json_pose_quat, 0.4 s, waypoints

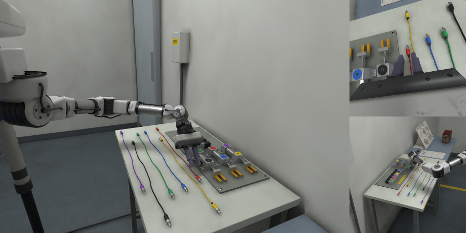R 769 -108 904, -1 -70 -72, -100 0 1, 20. Base. Camera 431 -699 1335, 37 87 -33, 92 -38 1
{"arm": {"position": [0.769, -0.108, 0.904], "rotation": [0.271, 0.657, -0.653, 0.261], "gripper": 0.020}, "base": [0.000, 0.000, 0.000]}

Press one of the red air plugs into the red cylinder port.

{"arm": {"position": [0.769, -0.132, 0.880], "rotation": [0.266, 0.660, -0.648, 0.270]}}
